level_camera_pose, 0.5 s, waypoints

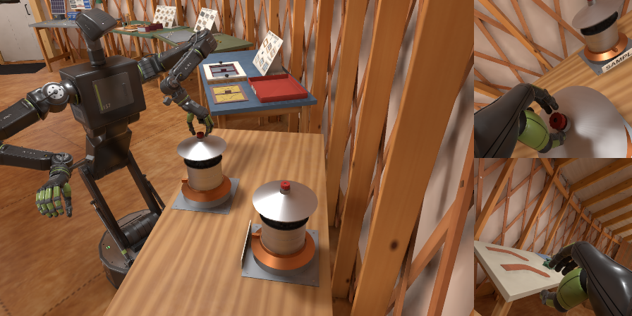R -558 651 767, 33 65 -68, 2 -73 -69, 42, tips 15 18 124, 21 75 125, 4 75 125, -12 75 122, -28 77 109. L -179 626 1210, 0 100 -1, -99 0 15, 38, tips 15 -20 124, 24 -73 125, 6 -74 125, -10 -40 66, -22 -39 60. Base. Camera 943, -2 53 85, 100 4 0
R361663442533565432502427431042t500500500i500500500m500500500r500500500l500500500 L455657553500600499401500515038t500500500i500500500m500500500r500500500l500500500 B500500500

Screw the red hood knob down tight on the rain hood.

L455657552500600499439500421027t500494500i500506500m500504500
